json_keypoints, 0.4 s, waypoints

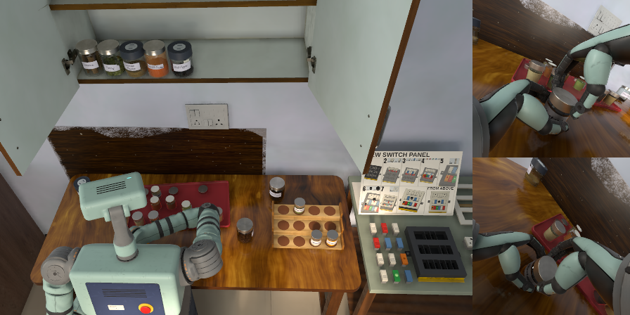R 348 81 781, 0 0 -100, 98 19 0, 45, tips 8 8 104, 19 65 105, 5 67 106. L 347 84 748, 24 -91 -34, -97 -25 0, 42, tips 14 -10 105, 18 -64 106, 3 -65 105. Base. Camera -560 -408 2267, 68 5 -73, 4 -100 -4
{"right": {"points": [347.8, 81.3, 900.7, 315.8, 75.0, 780.7, 379.4, 87.6, 780.6], "thumb": [7.8, 8.5, 103.9], "index": [18.6, 65.2, 105.0], "middle": [4.5, 66.5, 105.6]}, "left": {"points": [318.1, 192.7, 789.3, 316.7, 75.7, 748.4, 376.8, 91.5, 748.3], "thumb": [13.7, -9.5, 104.5], "index": [18.0, -63.9, 105.6], "middle": [3.3, -64.6, 105.1]}, "base": [0.0, 0.0, 0.000]}

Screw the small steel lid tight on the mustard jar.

{"right": {"points": [347.2, 80.8, 900.5, 308.3, 73.3, 780.4, 386.5, 89.2, 780.6], "thumb": [11.4, 2.4, 103.9], "index": [17.5, 75.8, 105.1], "middle": [4.0, 74.6, 105.7]}, "left": {"points": [317.1, 192.4, 789.8, 313.8, 74.7, 748.8, 379.5, 92.7, 748.5], "thumb": [12.6, -7.1, 104.6], "index": [18.0, -68.1, 105.7], "middle": [3.2, -69.3, 106.0]}, "base": [0.0, -0.3, 0.000]}
